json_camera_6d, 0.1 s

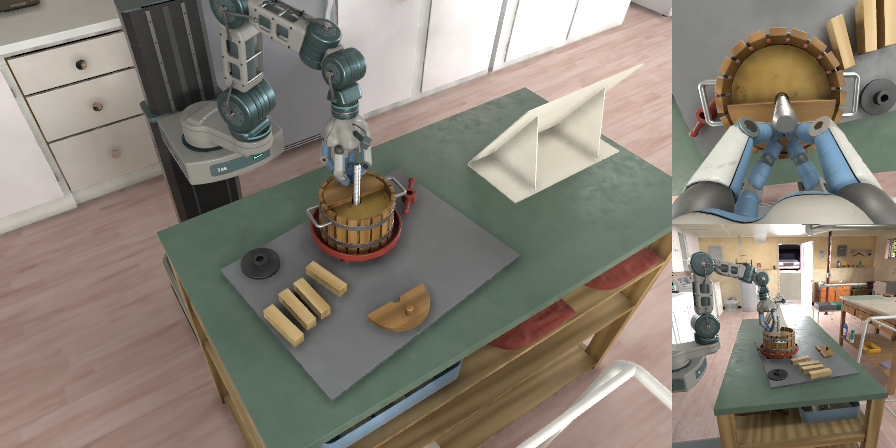R 26 -113 1243, 4 79 61, -94 -18 29, 9, tips 0 -13 157, 13 0 157, 0 15 157, -15 0 157. Base. Camera 1832, -1 -70 -71
{"arm": {"position": [0.026, -0.113, 1.243], "rotation": [-0.334, 0.587, -0.738, -0.942, -0.176, 0.286], "gripper": 0.009, "thumb": [0.000, -0.013, 0.157], "index": [0.013, 0.000, 0.157], "middle": [0.000, 0.015, 0.157], "ring": [-0.015, 0.000, 0.157]}, "base": [0.000, 0.000, 0.000]}

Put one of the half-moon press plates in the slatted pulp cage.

{"arm": {"position": [0.025, -0.109, 1.247], "rotation": [-0.335, 0.586, -0.738, -0.941, -0.175, 0.288], "gripper": 0.000, "thumb": [-0.001, 0.007, 0.145], "index": [-0.015, 0.001, 0.138], "middle": [-0.002, -0.016, 0.136], "ring": [0.015, 0.001, 0.137]}, "base": [0.000, 0.000, 0.000]}
